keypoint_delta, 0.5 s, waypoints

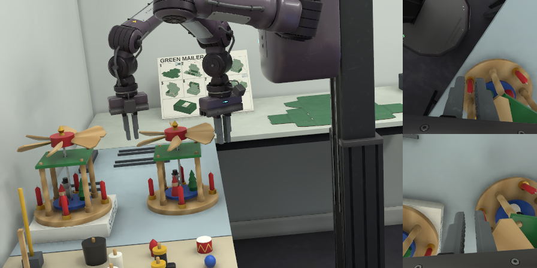R -245 452 1718, 1 100 0, 97 -1 26, 12. L 21 452 1595, 0 100 0, -87 0 -49, 12. Base. Camera 649, -2 26 96, 100 9 0

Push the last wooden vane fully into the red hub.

R510494492499500500499500500 L491494508500501500501500500 B500500500
